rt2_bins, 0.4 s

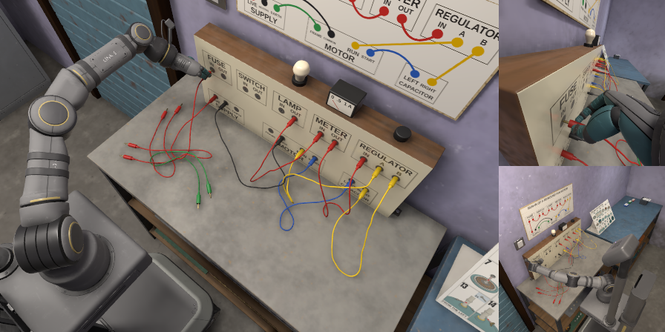R 656 128 996, 59 -4 -80, -7 -100 0, 0, tips 12 31 104, 13 49 105, 6 37 52. Base. Camera 144 -451 1739, 39 32 -86, 62 -78 0

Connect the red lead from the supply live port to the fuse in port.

0 131 129 129 128 128 128 254 128 128 128 128 128 128 128 128 128 128 128 128
